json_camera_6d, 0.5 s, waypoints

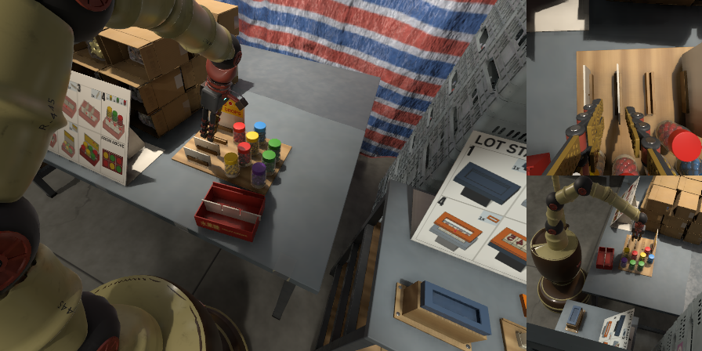R -173 -147 795, -28 55 78, 40 -67 62, 30. Base. Camera 632, 4 -65 -76
{"arm": {"position": [-0.173, -0.147, 0.795], "rotation": [-0.871, -0.490, 0.031, 0.400, -0.672, 0.623], "gripper": 0.030}, "base": [0.000, 0.000, 0.000]}

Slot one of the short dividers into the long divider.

{"arm": {"position": [-0.178, -0.113, 0.847], "rotation": [-0.868, -0.496, 0.036, 0.411, -0.674, 0.614], "gripper": 0.030}, "base": [0.000, 0.000, 0.000]}
